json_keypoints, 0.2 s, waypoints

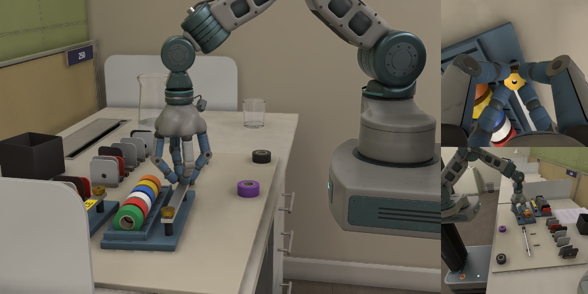R 492 -14 87, 0 0 -100, -55 83 0, 20, tips 0 -20 156, 20 0 157, 0 19 156, -19 0 157. Base. Camera 138 1038 480, 24 -93 -29, -97 -24 -1
{"arm": {"points": [492.5, -14.5, 206.6, 503.1, -31.3, 86.6, 480.7, 2.4, 86.7], "thumb": [0.0, -20.0, 155.9], "index": [19.8, 0.0, 156.8], "middle": [0.0, 19.4, 156.3], "ring": [-19.4, 0.0, 156.7]}, "base": [0.0, 0.0, 0.000]}

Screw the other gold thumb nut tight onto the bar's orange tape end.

{"arm": {"points": [492.3, -14.8, 207.8, 493.2, -27.5, 87.8, 490.5, -1.5, 87.9], "thumb": [0.0, -12.7, 152.5], "index": [4.5, 0.0, 148.8], "middle": [0.0, 5.4, 149.4], "ring": [-4.2, 0.0, 148.8]}}
